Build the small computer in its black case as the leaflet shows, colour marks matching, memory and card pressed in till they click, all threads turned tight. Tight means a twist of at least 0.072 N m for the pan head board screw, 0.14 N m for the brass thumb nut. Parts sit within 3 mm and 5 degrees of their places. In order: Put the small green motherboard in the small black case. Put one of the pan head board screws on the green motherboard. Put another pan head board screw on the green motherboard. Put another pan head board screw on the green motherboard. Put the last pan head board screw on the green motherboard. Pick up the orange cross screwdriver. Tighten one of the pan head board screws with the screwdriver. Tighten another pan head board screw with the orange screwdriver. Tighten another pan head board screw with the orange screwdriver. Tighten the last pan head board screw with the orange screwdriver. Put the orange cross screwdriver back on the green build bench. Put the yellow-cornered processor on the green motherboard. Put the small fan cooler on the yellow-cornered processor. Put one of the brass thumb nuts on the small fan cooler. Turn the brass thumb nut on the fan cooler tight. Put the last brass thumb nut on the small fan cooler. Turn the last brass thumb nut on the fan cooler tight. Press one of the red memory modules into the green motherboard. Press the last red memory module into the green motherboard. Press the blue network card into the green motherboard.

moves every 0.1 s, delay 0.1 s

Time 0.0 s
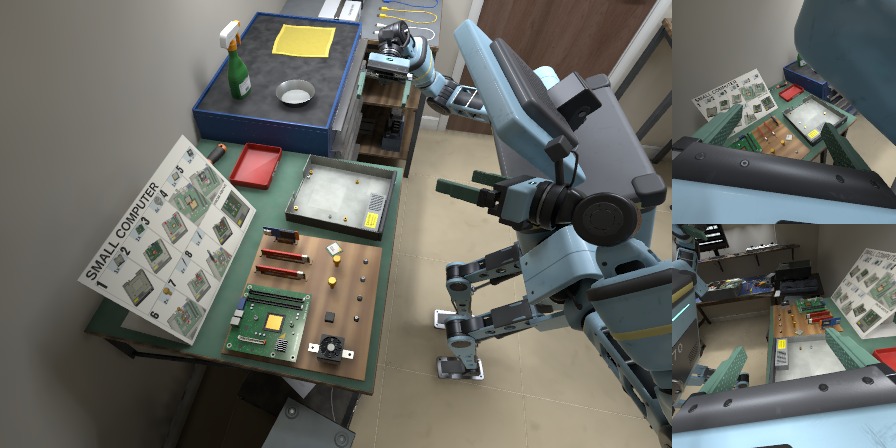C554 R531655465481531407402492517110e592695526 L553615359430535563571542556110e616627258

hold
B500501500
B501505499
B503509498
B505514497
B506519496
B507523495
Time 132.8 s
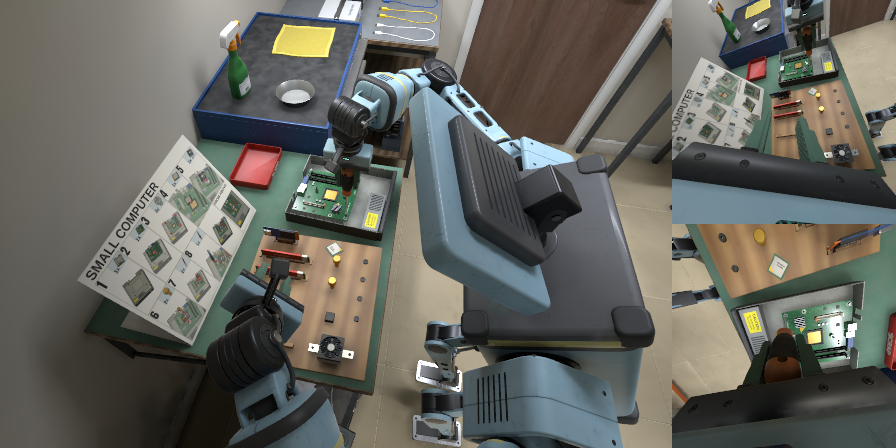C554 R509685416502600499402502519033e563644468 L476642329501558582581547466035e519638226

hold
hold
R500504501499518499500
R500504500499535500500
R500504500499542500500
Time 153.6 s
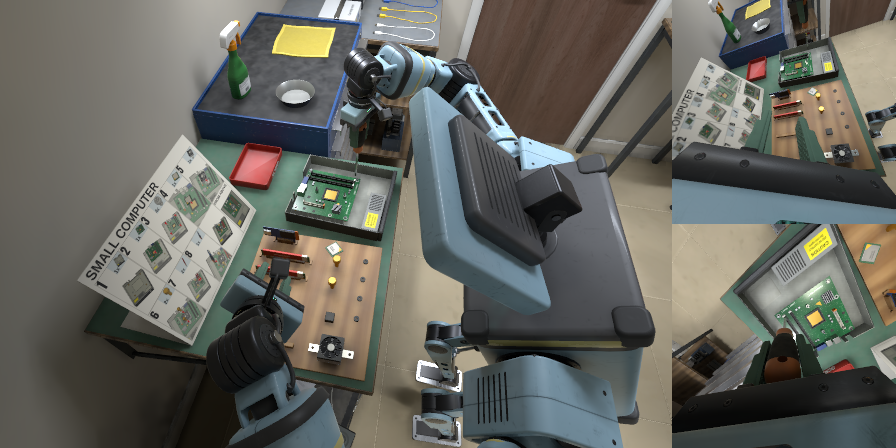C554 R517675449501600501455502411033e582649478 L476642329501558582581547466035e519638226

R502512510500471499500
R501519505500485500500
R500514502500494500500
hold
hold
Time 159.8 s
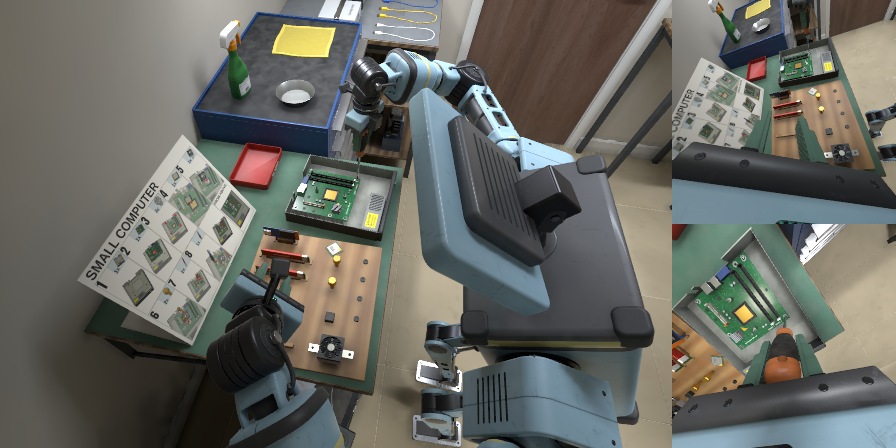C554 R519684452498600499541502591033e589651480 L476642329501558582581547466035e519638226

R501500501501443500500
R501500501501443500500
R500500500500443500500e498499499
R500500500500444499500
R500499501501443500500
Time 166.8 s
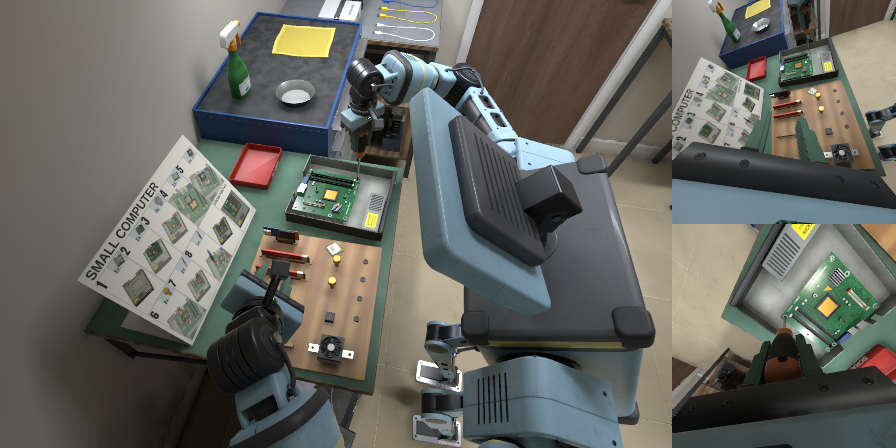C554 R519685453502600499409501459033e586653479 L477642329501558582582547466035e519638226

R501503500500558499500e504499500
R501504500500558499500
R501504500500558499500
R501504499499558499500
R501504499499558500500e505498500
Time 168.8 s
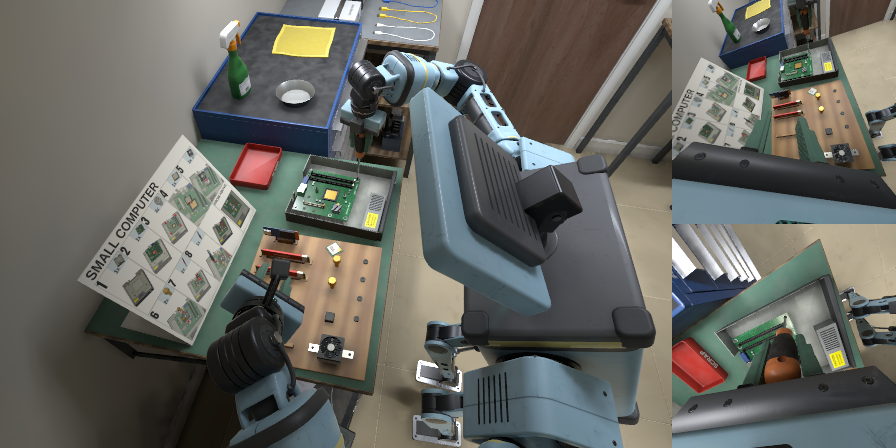C554 R518685452500600502584502446033e587651479 L476642329501558582581547466035e519638226

hold
hold
R500500501
R500497501500497500500
R500496500501477500500
R500497499501455500500e503496500
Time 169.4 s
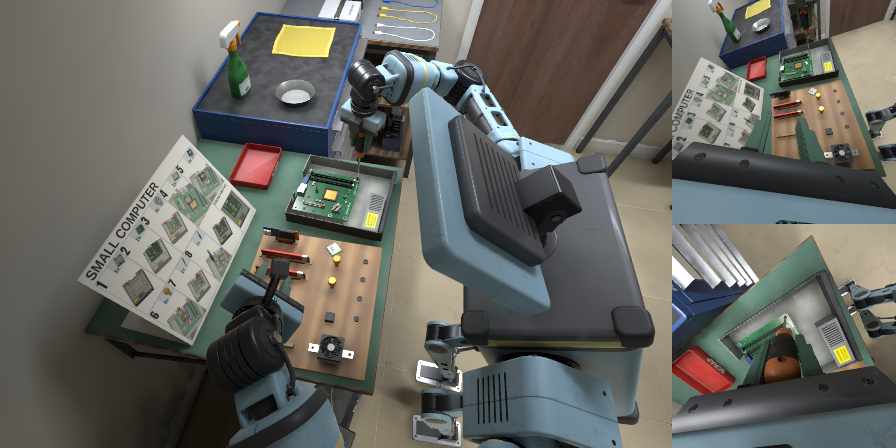C554 R518684452500600502586501449033e587651479 L476642329501558582582547466035e519638226

R500499499501445500500
R500499499500443500500
R501500499500443500500
R501500500501443500500
R501500500501443500500
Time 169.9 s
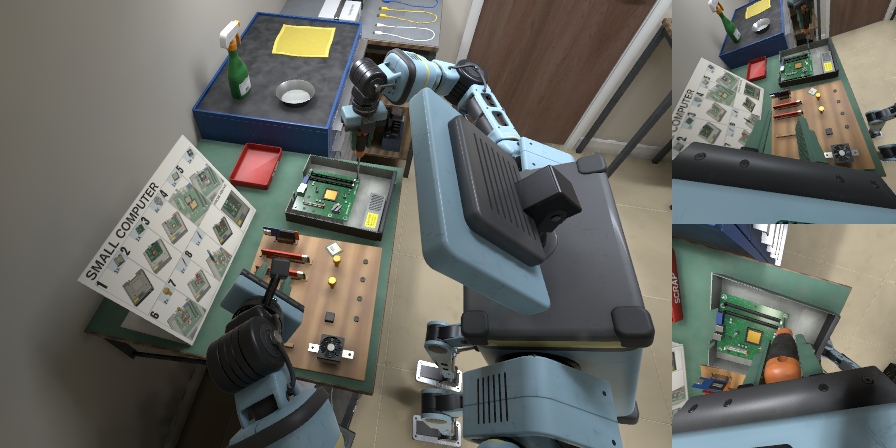C554 R518684452498600500588502548033e588651480 L476642329501558582581547466035e519638226

R501500500501443500500e502499500
R501500500500443500500
R501500500500443500500
R501500501501443500500
R500499501501443500500
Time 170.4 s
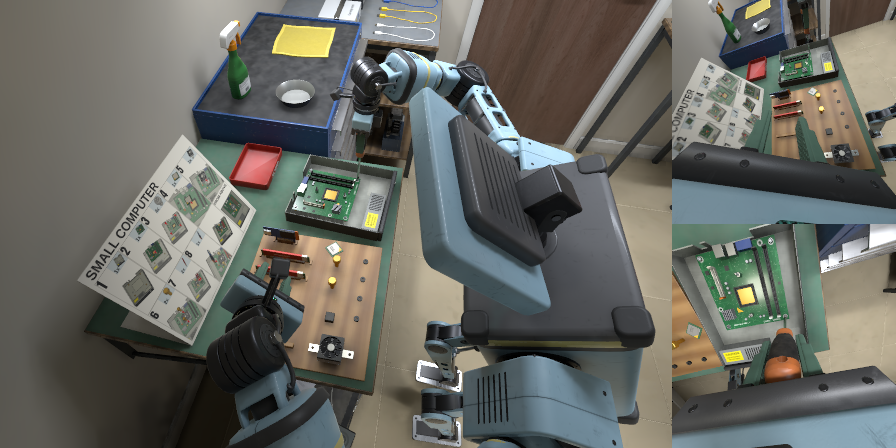C554 R519684452498600498500502600033e588652480 L476642329501558582581547466035e519638226

R500500501501443500500e499498499
R500500501500443500500
R500499501500444500500
R500500501501443500500
R500500501501443500500
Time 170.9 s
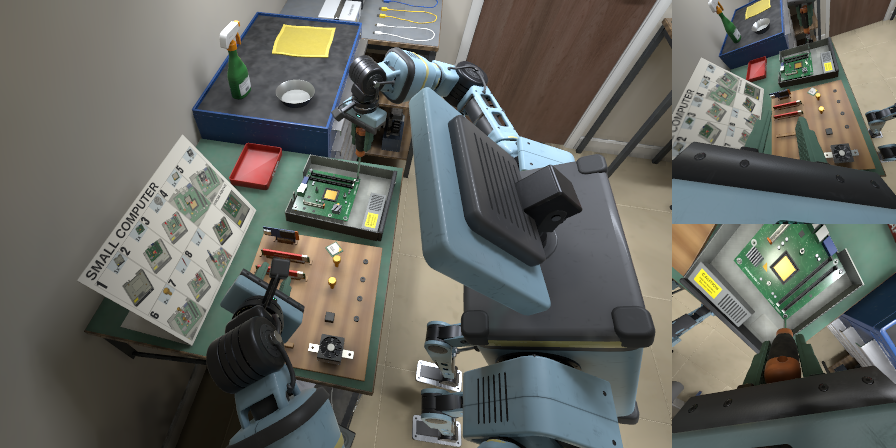C554 R519684452500600497413502549033e587652480 L476642329501558582581547466035e519638226

R500500500501443499500
R499500500501443500500e497498498
R499500500500443500500
R500499501500443500500
R499501501501447500500
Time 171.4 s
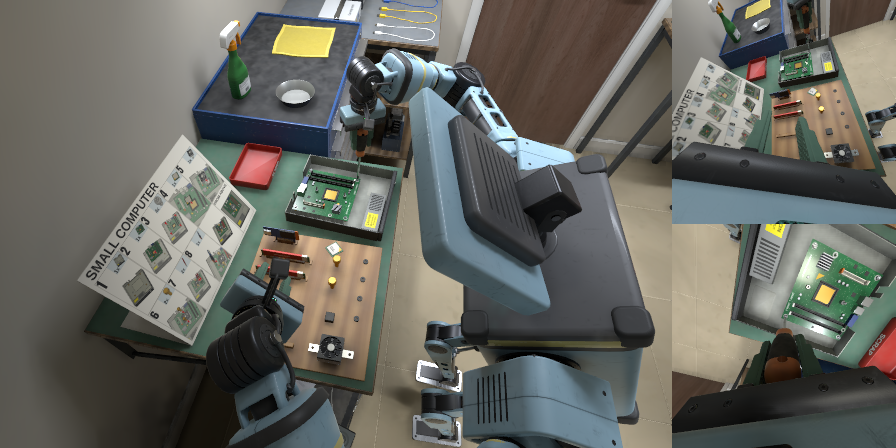C554 R519684453502600499416502446033e586653479 L476642329501558582581547466035e519638226

R499504500501467500500
R500507499500492500500
R501507500499522500500
R501507500499545500500e503499501
R500507500498556499500e503499501
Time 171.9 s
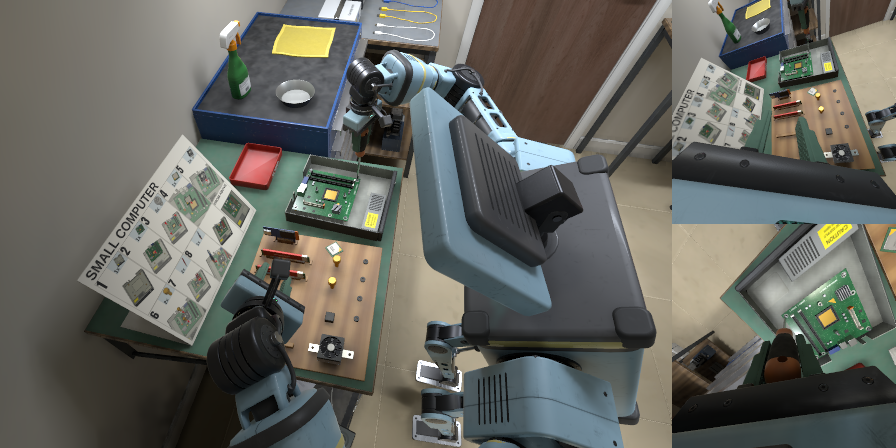C554 R519684453502600500426501433033e586653479 L477642329501558582581547466035e519638226

R501507500498558499500e504499501 Le500501500
R501507499498558500500
R501507499498558500500
R501507499498558499500
R500507498498558499500
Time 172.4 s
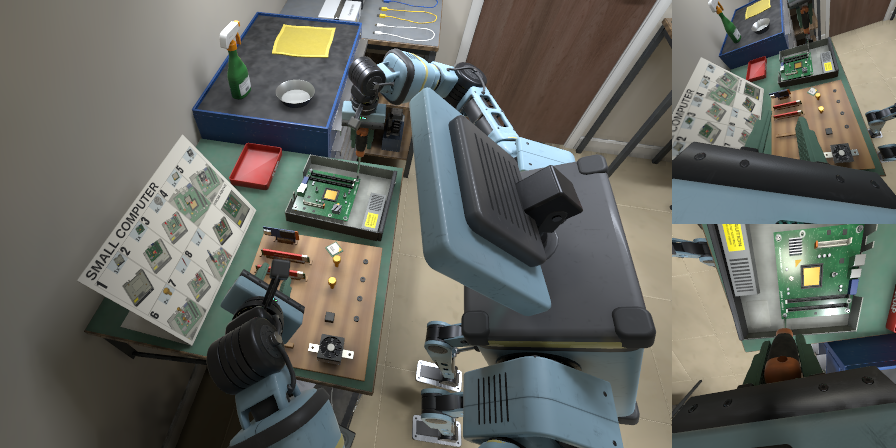C554 R519684453500600499405501532033e587653480 L477642329501558582581547466035e519638226

R500507498498558500500e505500500
R500507498498558500500e506499501
R499507499498559500500e504500501
R499507499498559500500e504501501
R498507499498558501500e504501501
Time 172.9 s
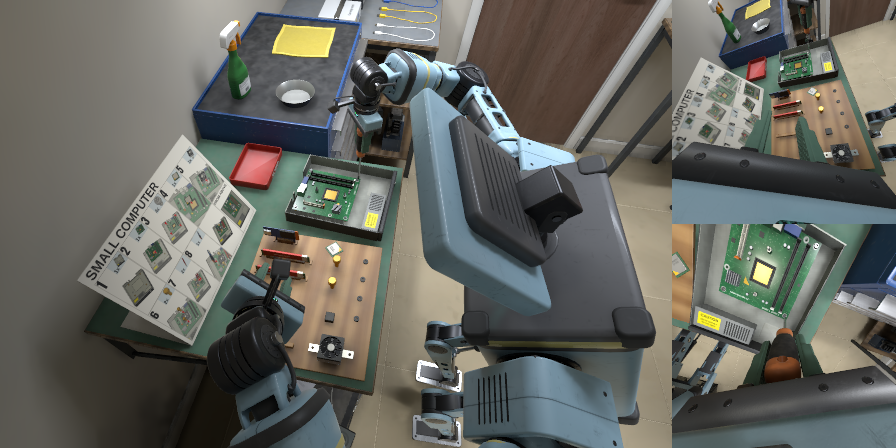C554 R519684452499600499483501599033e588652480 L477642329501558582581547466035e519638226

R498507499499558501500e504501501
R498507500499558501500e501500500
R498507500499558501500e500501500
R498507501499558501500e500501500
R498507501499558501500e500501500
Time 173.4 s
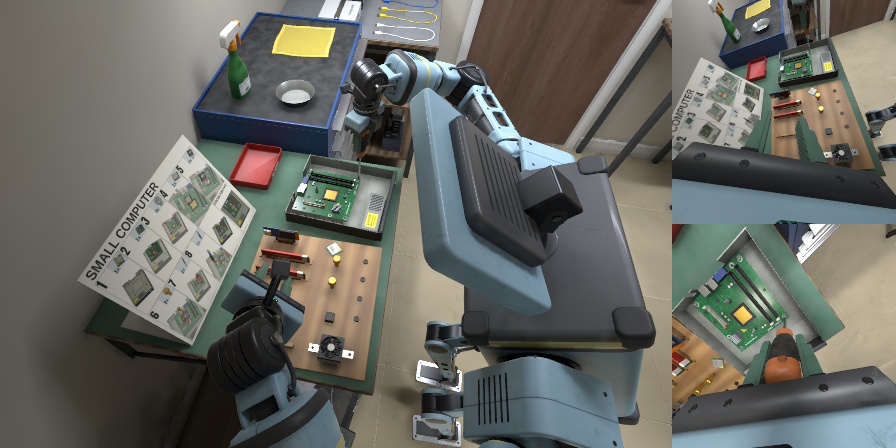C554 R519684452498600501578501563033e588651480 L477642329501558582581547466035e519638226

R498507501500559501500e500500500
R498507502500559501500e500500500
R498507502500558501500e500500500
R498508502500555500500e500500500
R498508502501535500500
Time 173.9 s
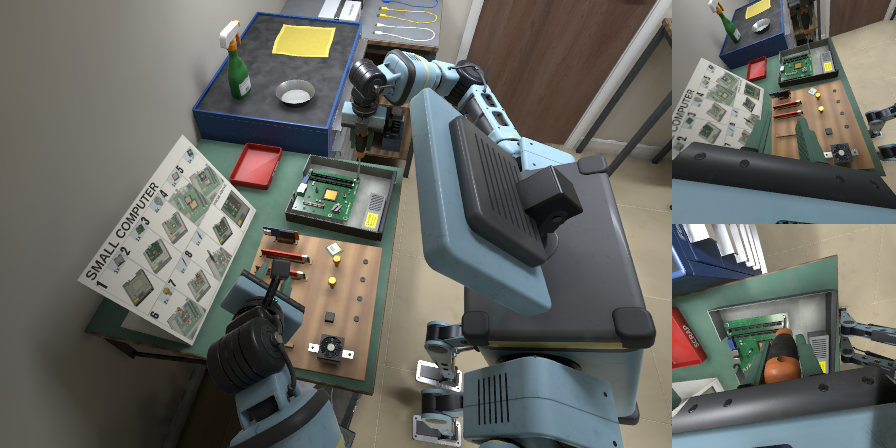C554 R519684452499600502593501462033e587650479 L477642329501558582581547466035e519638226

hold
hold
hold
R500501502
R500495502501499501500
R499492502500487500500
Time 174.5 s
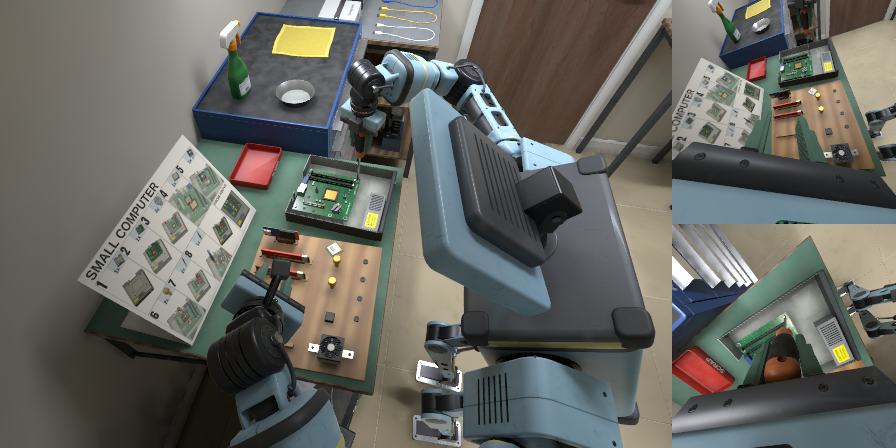C554 R518684452500600503583501445033e587650479 L476642329501558582582547466035e519638226

R500493500500473499500
R500497500501462499500
R500499500501457499500
R500500500500455498500e501498500
R500500500500454498500
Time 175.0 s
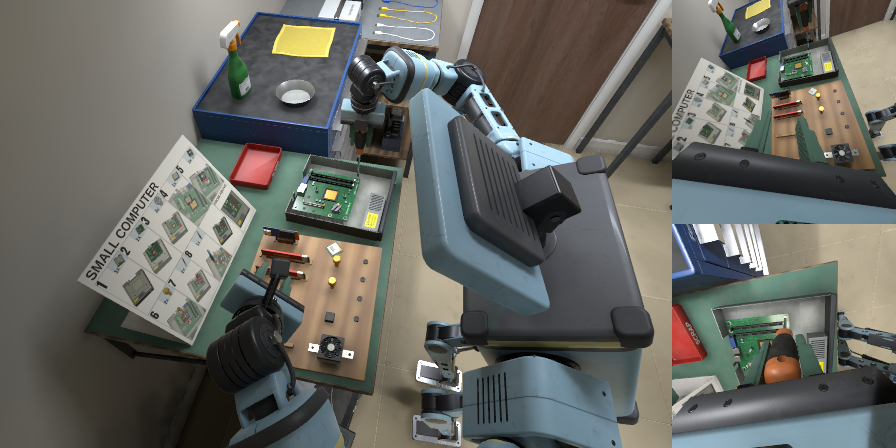C554 R518682452500600503600500502033e586650479 L476642329501558582581547466035e519638226

R500499500500454499500
R500500500501454499500
R500500500501454499500
R500500500500454498500
R500500500500454498500
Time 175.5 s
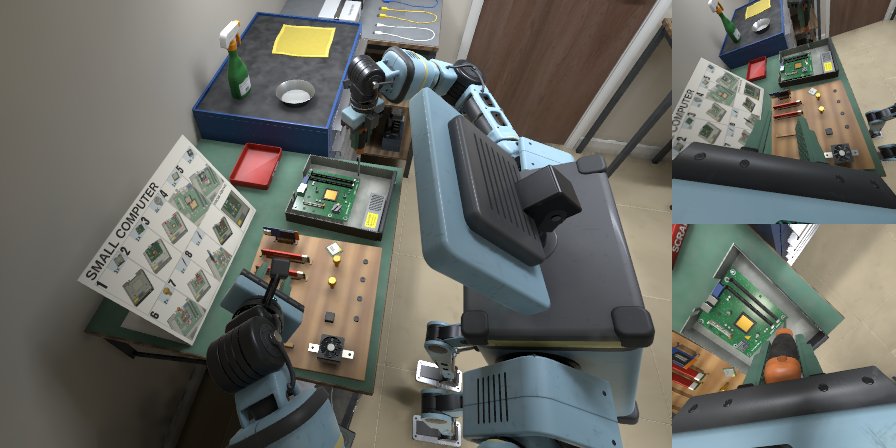C554 R518682452500600503563498578033e585651479 L476642329501558582581547466035e519638226

R500500500500455499500e501499500
R500500500500454499500
R500500500500454499500
R500500500500455498500
R500500500500454498500
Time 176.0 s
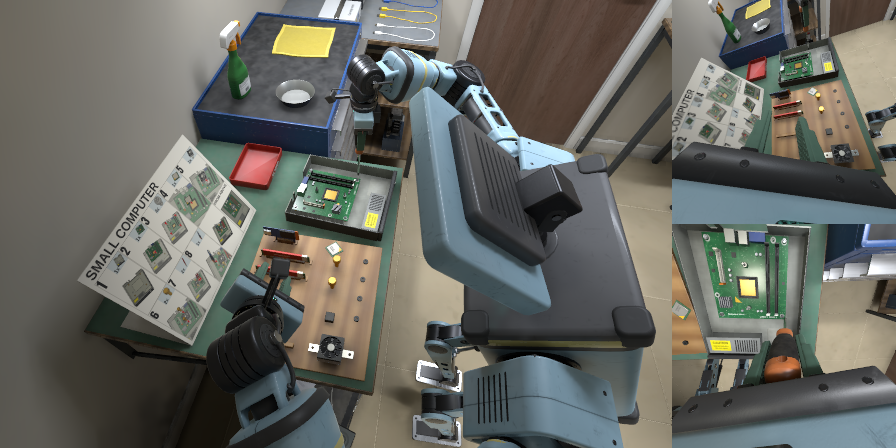C554 R518682452501600502482498598033e585651479 L476642329501558582581547466035e519638226

R500500500500454499500e500497499
R500500500500454499500
R500499500500454499500
R500500500500455499500
R500500500500454499500
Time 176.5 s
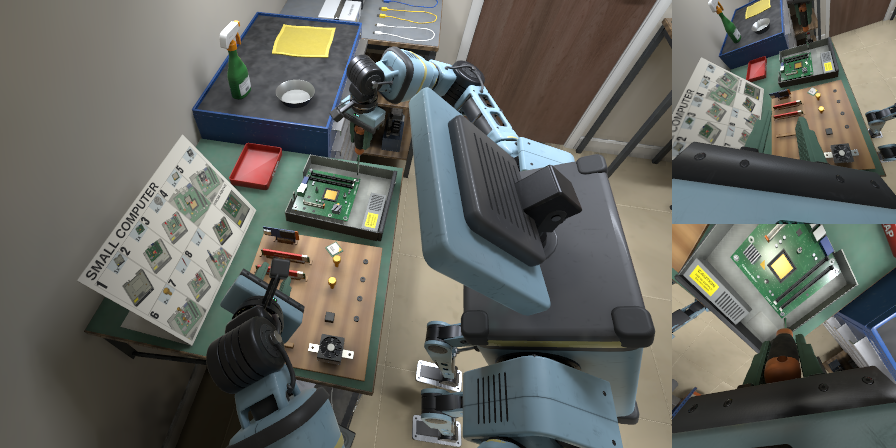C554 R518682452501600502413500550033e585651479 L476642329501558582581547466035e519638226

R500500500500454499500
R500500500500454498500
R500500500500454498500e499498499
R500499500499455499500
R500499500499455499500
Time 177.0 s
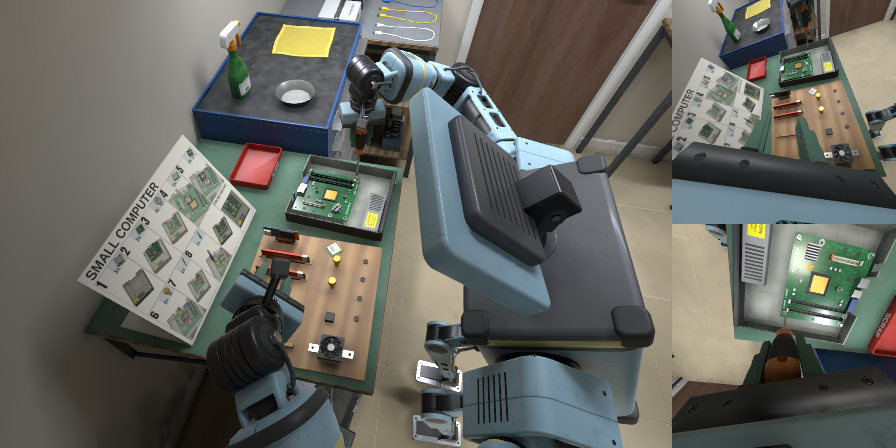C554 R518682452501600502406502467033e585652479 L476642329501558582581547466035e519638226

R500500500500454499500
R500500500500454499500
R500500500500455498500
R500500500500457499500e499499499
R499500500500466499500
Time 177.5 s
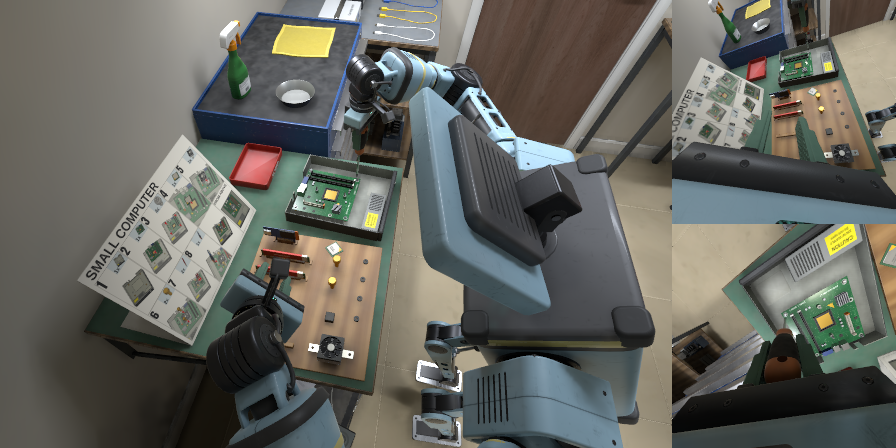C554 R518682452502600502463502407033e584653479 L476642329501558582581547466035e519638226

R500500501500477499500
R500500500500488500500
R500499500500496500500
hold
hold
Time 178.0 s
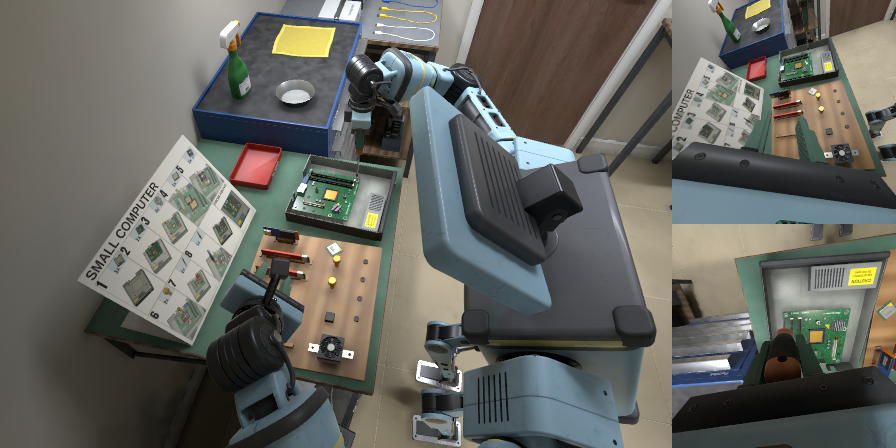C554 R518682453502600502492502400033e584653479 L476642329501558582581547466035e519638226

hold
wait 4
R501502500
R502505499
R501506499
R500505500
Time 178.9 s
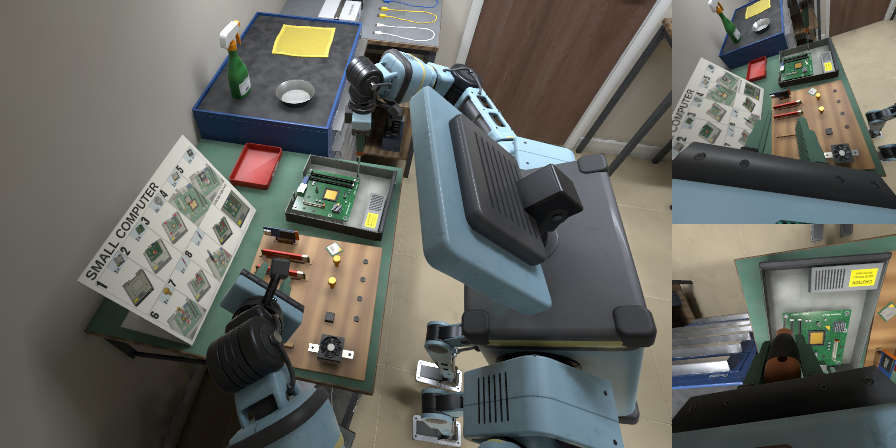C554 R518683452502600502492502400033e584653479 L476642329501558582581547466035e519638226

R500504500
R500505500
R500505500
R500504501
R500504501500500500500
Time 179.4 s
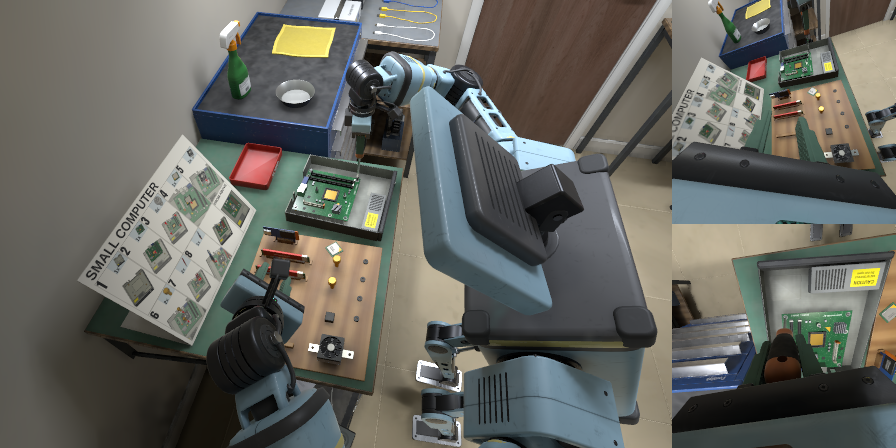C554 R518685452502600502492502400033e585654479 L477642329501558582581547466035e519638226

hold
hold
R500504500500524500500
R500504500500548500500e501499501
R500504500500557500500e502499501
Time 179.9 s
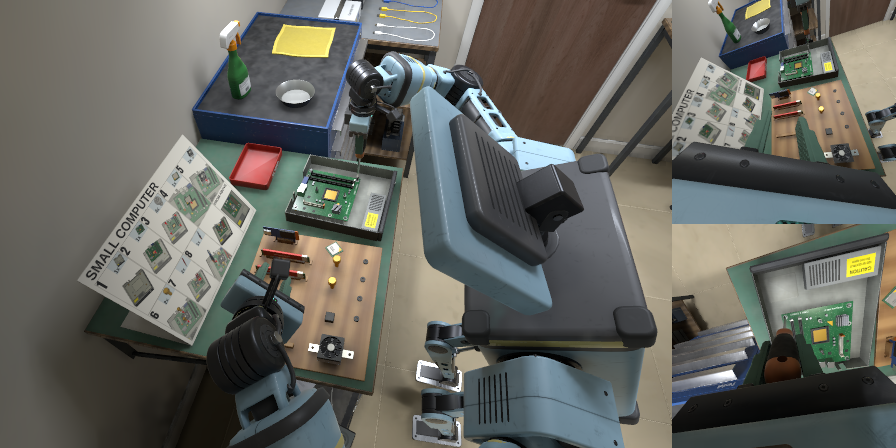C554 R518685452502600501459502409033e585654479 L477642329501558582581547466035e519638226

R500504500499558500500e503500502
R500504500499558500500e502500501
R500504499499559500500e502500501
R500504499499559500500e502500501
R499504499499559500500e503500501
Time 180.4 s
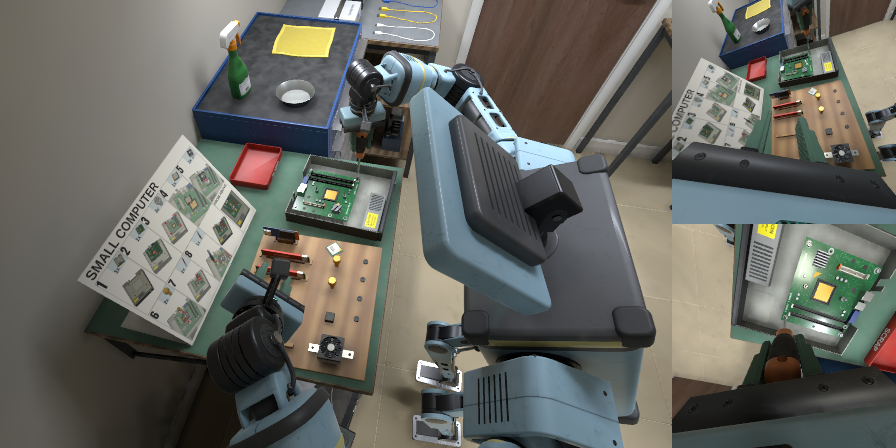C554 R519685452502600499400502494033e586653479 L477642329501558582581547466035e519638226

R499504500499559500500e503500501
R499504500498558500500e503500501
R499504500499559501500e505500501
R499504499499559501500e504499501 Le501499500
R499504500499558501500e504500501
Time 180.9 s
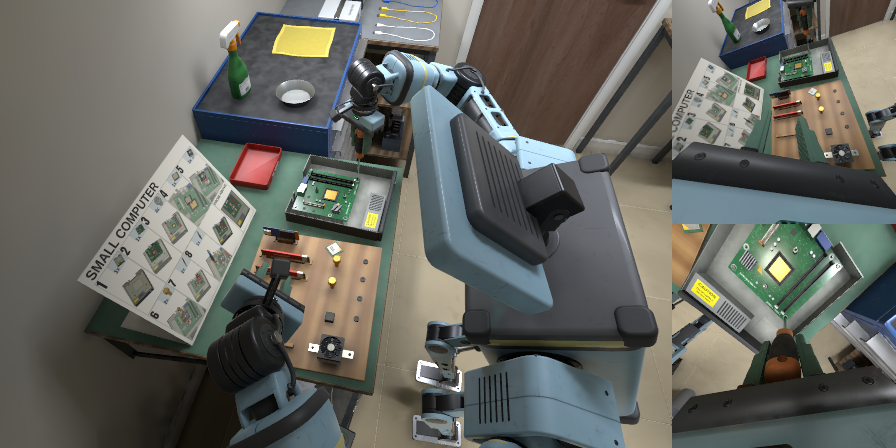C554 R518685452500600498449501586033e587652480 L477642329501558582581547466035e519637226

R498504500499559501500e503502501
R498504500499559501500e502500500
R498504500499559501500e501499500
R498504501499558501500e501499500
R499504501499558501500e501499500
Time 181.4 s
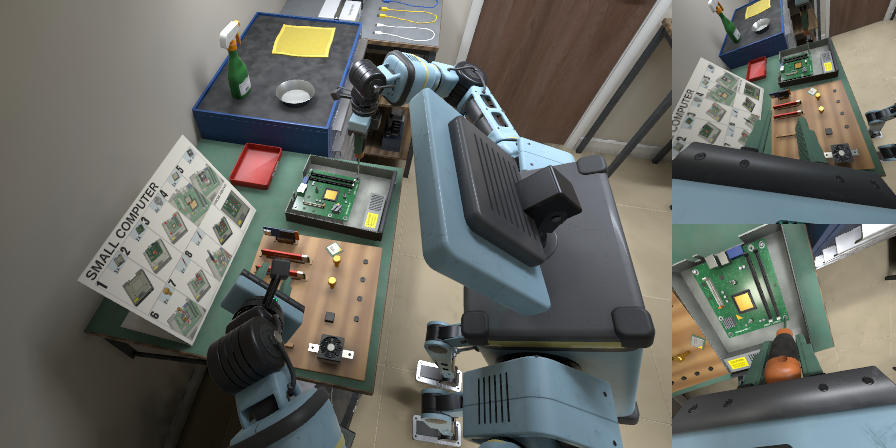C554 R518685452498600500552501585033e588652480 L477642329501558582581547466035e519637226

R499504501499558501500e501500500
R499504501499558501500e501499500
R499504501500559501500
R499504501500559501500
R499504501500559501500
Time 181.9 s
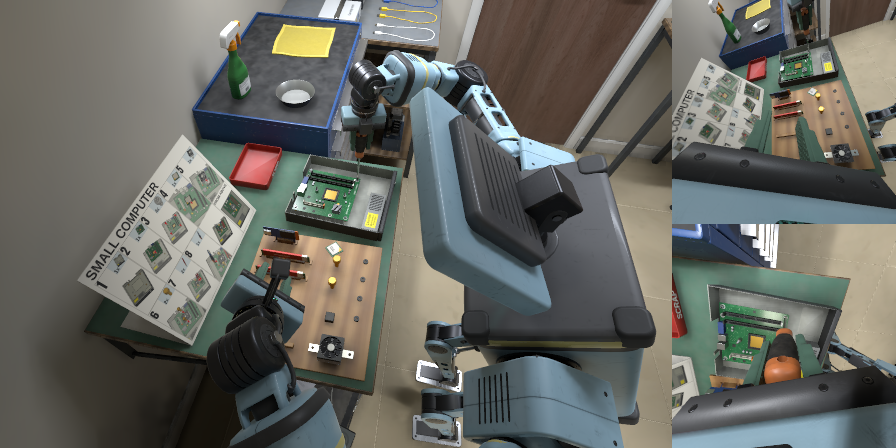C554 R518685452499600502600501493033e587651480 L477642329501558582581547466035e519637226

R499504501500554501500
R499504501500534501500
R499504501500513501500
hold
hold
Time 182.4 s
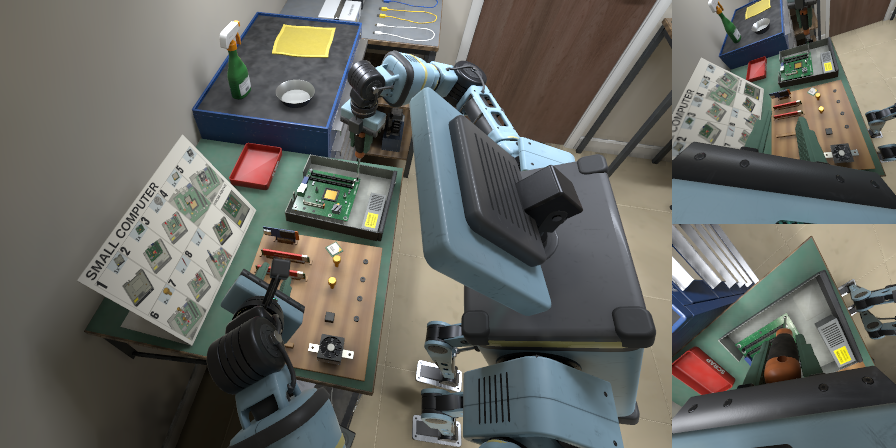C554 R518685452500600502583501444033e587651479 L477642329501558582581547466035e519637226

R499501501
R499497501500497500500
R499497501500479501500
R499498500501459501500e503497500
R500499499501450500500
R499499499501448500500
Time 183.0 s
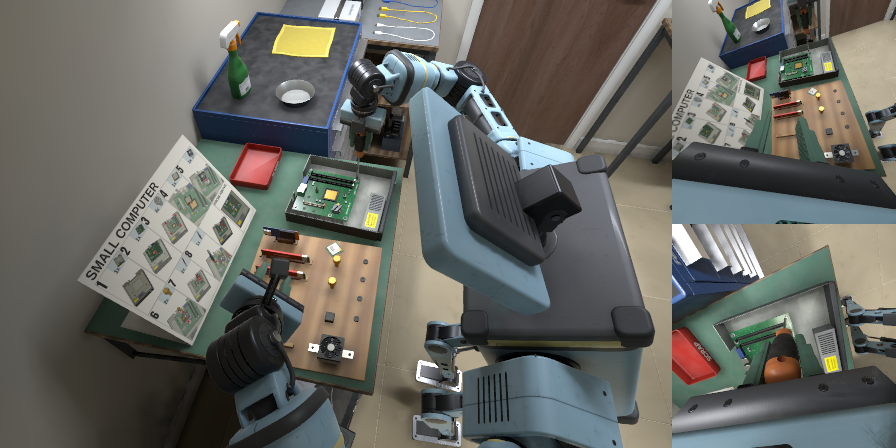C554 R518684452499600502598502482033e587651479 L476642329501558582581547466035e519637226

R499500500500448500500
R500500500500448500500
R500500499501448500500
R500500499501448500500e502499500
R500499499500448500500
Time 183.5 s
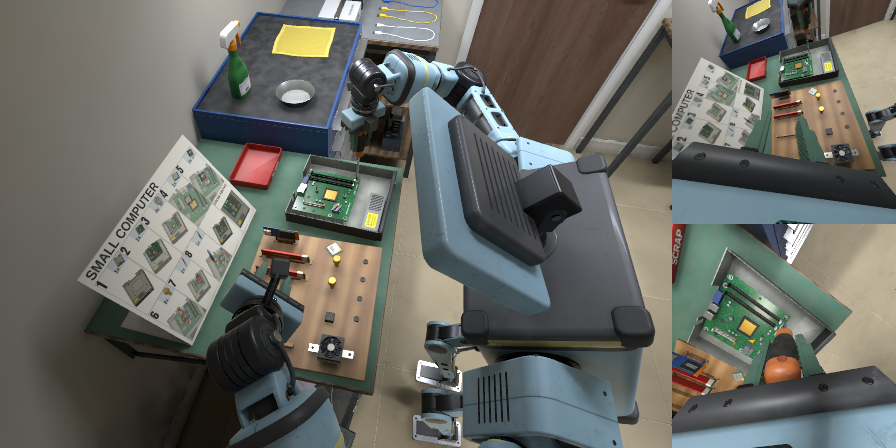C554 R518684452498600500569502572033e587652480 L476642329501558582581547466035e519637226

R500499500500448500500
R501501500501448500500
R500500499501448500500
R500500499500448500500e500499499
R500499500500448500500
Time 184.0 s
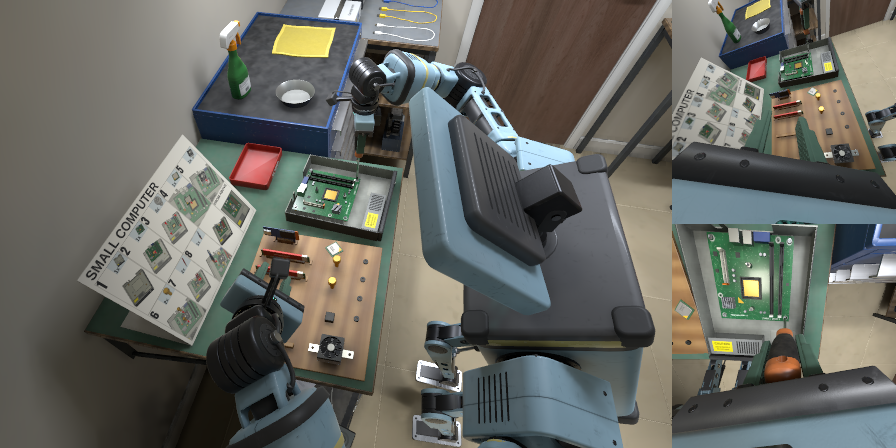C554 R518684452499600498479502598033e587652480 L476642329501558582581547466035e519637226

R501499500501447500500
R501501499501452500500
R501505500500470500500
R500506500500489500500
R500506500
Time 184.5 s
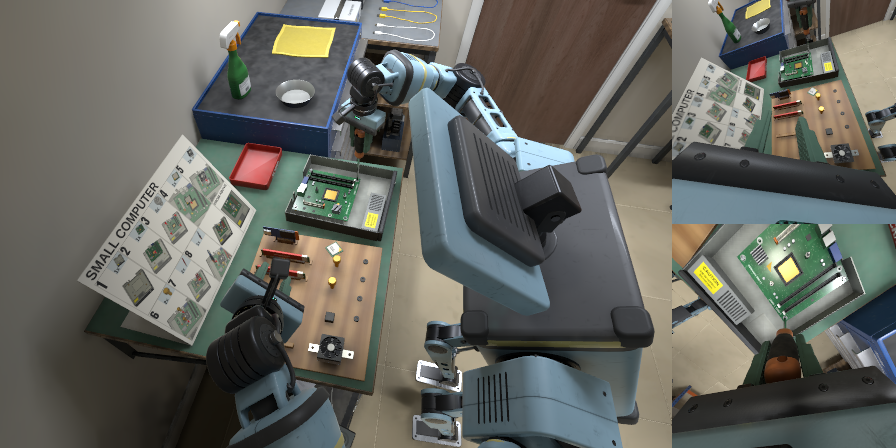C554 R518685452500600498417502556033e587653480 L476642329501558582581547466035e519637226

hold
hold
hold
R499504500499518500500
R499504500499535500500e503499499
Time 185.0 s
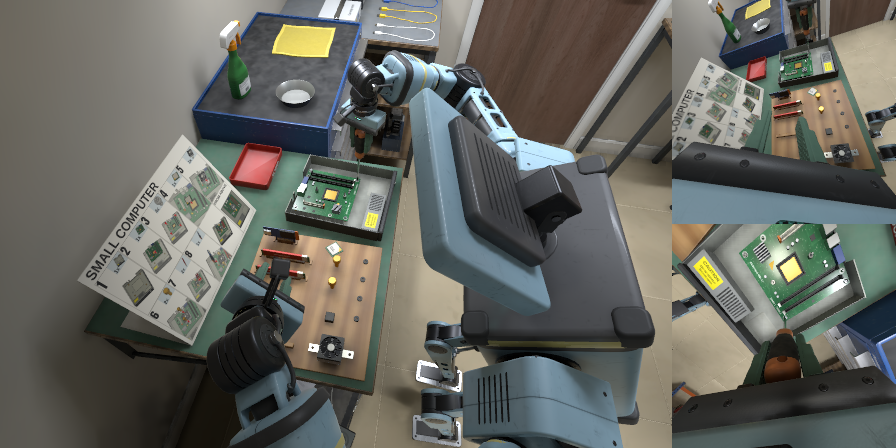C554 R518685452500600498423501563033e587653480 L477642329501558582581547466035e519637226

R499504500499541500500e504499501
R499504499499541500500e503498500
R499504500499538500500
R499504500499535501500
R499504500499533501500
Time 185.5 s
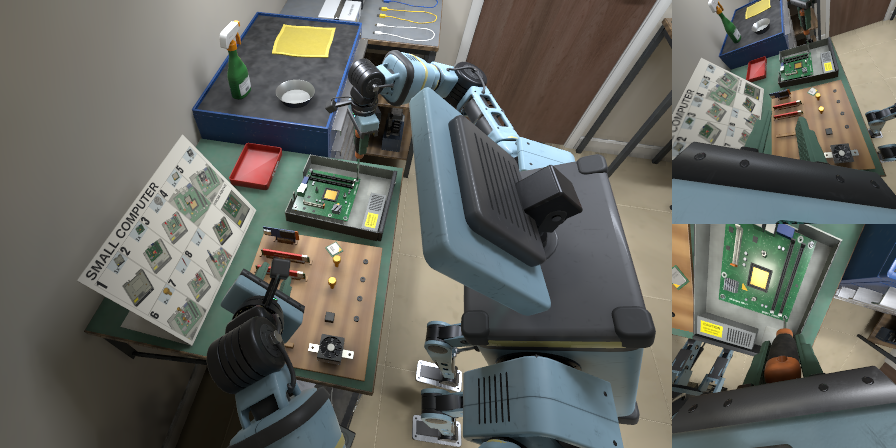C554 R518685452499600498482501598033e587652480 L477642329501558582581547466035e519637226

R499504500499532501500
R499504500499533501500
R498504500499533501500
R498504500499533500500
R498504500499533501500
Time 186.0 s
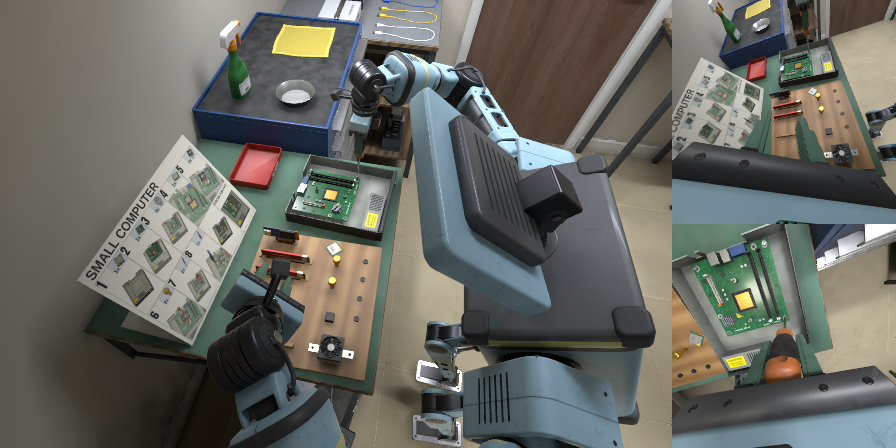C554 R518685452498600500540501591033e587653480 L477642329501558582581547466035e519637226

R499504500499533501500e503499500
R499504501499532501500e502498500
R499504501499532501500e502498500
R499504501499531501500
R499504500500524501500
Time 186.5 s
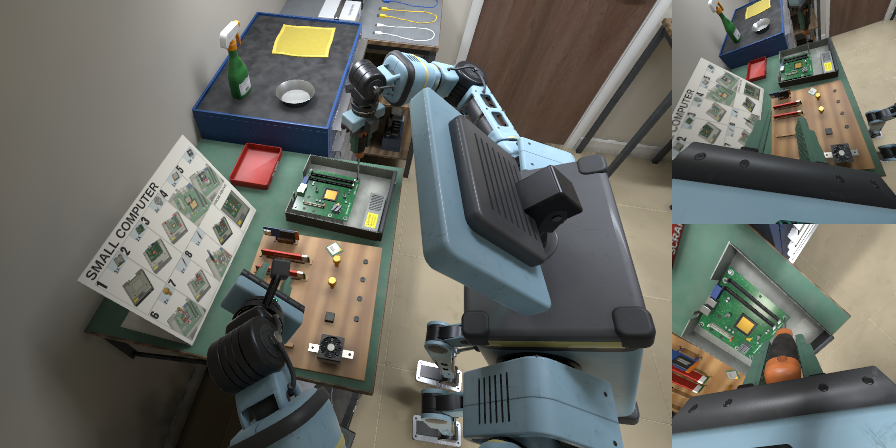C554 R518685452498600501584501554033e588652480 L477642329501558582581547466035e519637226

R499504500500517501500
R499504500500512501500
R499504501499511501500
R499504501499511501500
R499504501500513501500
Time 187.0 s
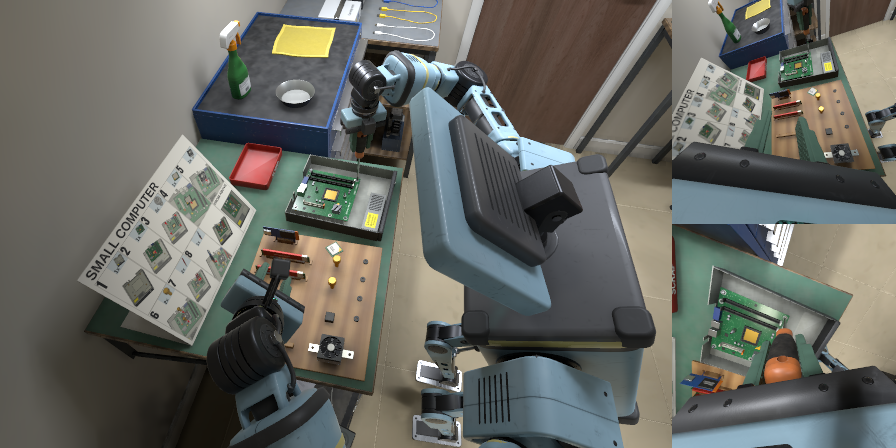C554 R518685452498600501595501533033e587652480 L477642329501558582581547466035e519637226

R499504500500520501500
R499504500500528501500
R499504501500532501500
R499504501499533501500
R499504501499533501500
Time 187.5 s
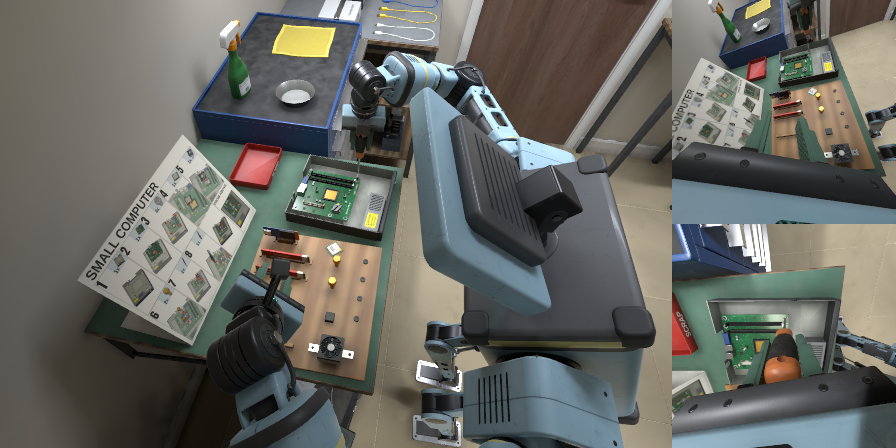C554 R518685452499600502599501484033e587652480 L477642329501558582581547466035e519637226

R499504501500532501500e500497499
R499504501500532501500
R499504501500531501500
R499504501500520501500
hold
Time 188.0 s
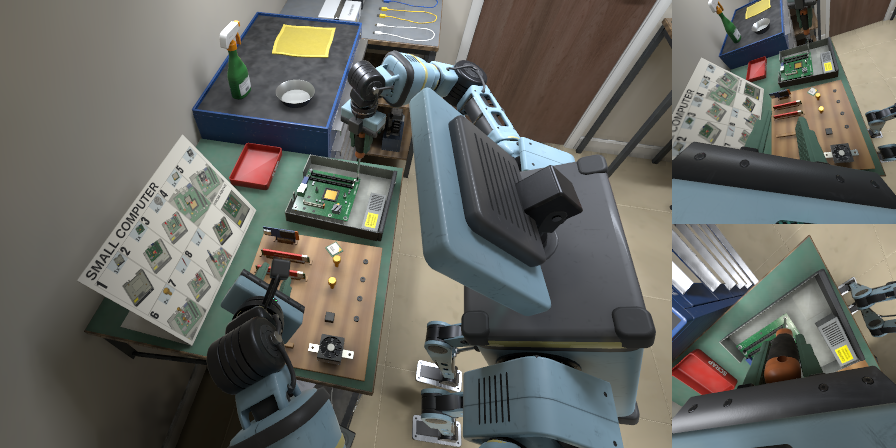C554 R518685452500600503579501438033e587651479 L477642329501558582581547466035e519637226

hold
R499500501
R499497501500497500500
R499496501500477500500
R499497500501456501500
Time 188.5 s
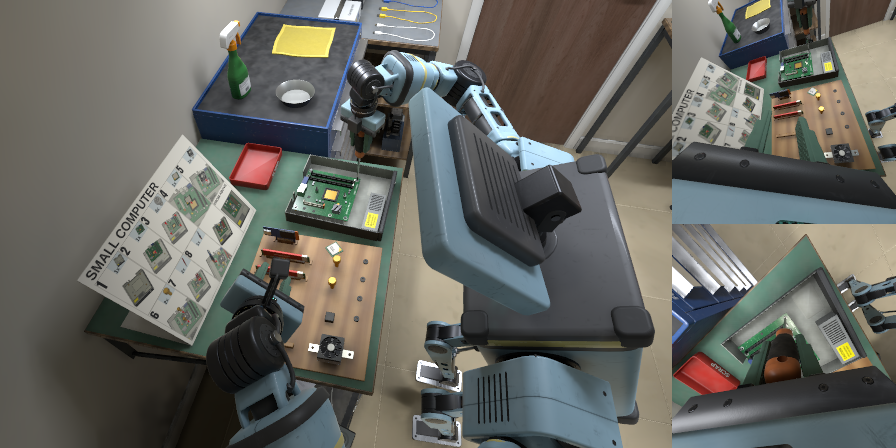C554 R518684452500600502586501449033e586651479 L476642329501558582582547466035e519637226

R500499499501446500500
R499500500501444500500e502499500
R499501500500443500500
R500500499500443500500
R500500499501443500500
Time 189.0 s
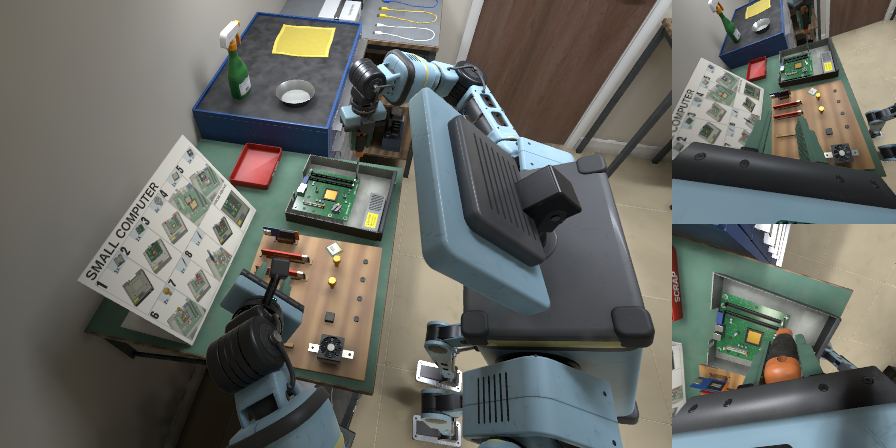C554 R518684452498600501587502550033e587652480 L476642329501558582581547466035e519637226

R500500499501443500500
R500499499500443500500e501500500
R500500499500443500500
R500500500501443500500
R501500500501443500500e499500499
